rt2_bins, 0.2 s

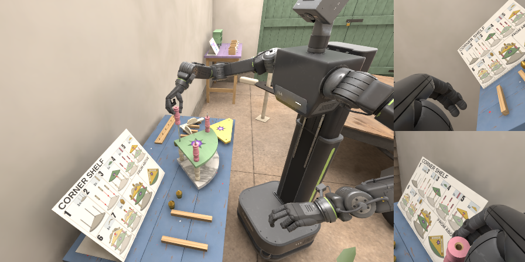R 596 -157 321, -1 48 -88, 100 -1 -1, 17, tips 13 22 105, 20 50 106, 5 54 105, -9 36 48, -18 34 44. L 421 379 177, 49 -13 -86, -83 22 -50, 36, tips 13 -15 104, 20 -63 105, 5 -63 105, -9 -34 56, -18 -33 50. Base. Camera 728 619 729, -23 -80 -55, -95 30 -4

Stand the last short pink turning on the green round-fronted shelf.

0 128 128 117 128 128 128 247 128 128 128 128 128 128 128 128 128 128 128 128 128 128 128 128 128 128 128 128 128 142 128 128 128 128 128 128 128 128 128 128 128 128 128 128 128 128 128 128
